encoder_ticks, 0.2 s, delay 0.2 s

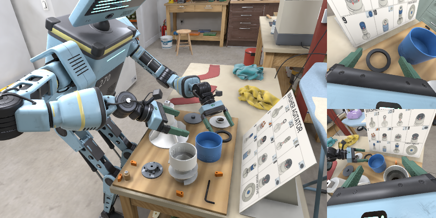R joints -41 103 57 129 45 -26 -127, 528 -262 997, 74 45 -49, 50 -87 -5, 110. L joints 68 12 -45 79 -139 48 -7, 655 -8 822, 57 -58 -59, -72 -69 -1, 104. Torso joints 407. Camera 698 -890 1443, -29 81 -51, 95 31 -5
1582,3219,2698,3517,2555,1758,600,110,2819,2184,1532,2949,467,2595,1974,104,407

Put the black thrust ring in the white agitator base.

1554,3290,2680,3490,2514,1598,723,110,2819,2185,1532,2950,466,2596,1974,104,407
